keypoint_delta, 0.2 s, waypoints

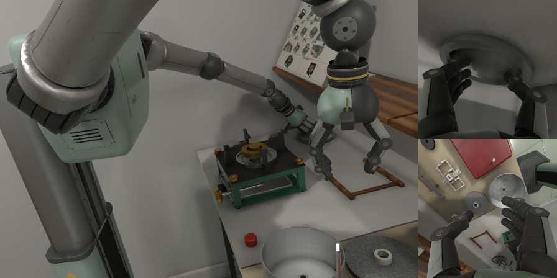R 193 304 517, 0 100 0, -96 0 28, 51, tips 0 -35 145, 23 33 146, 0 34 147, -23 33 147. L 352 624 1387, 58 81 10, -40 17 90, 58, tips 0 39 145, 23 -37 146, 0 -38 147, -23 -37 146. Base. Camera 1448, -7 38 92, 99 17 0

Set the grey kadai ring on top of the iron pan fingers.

R500500500505501498496500501t500500500i500500501m500500500r500500499 L499505499498501502502499494t500501500i500500500m500500500r500500500 B500500500
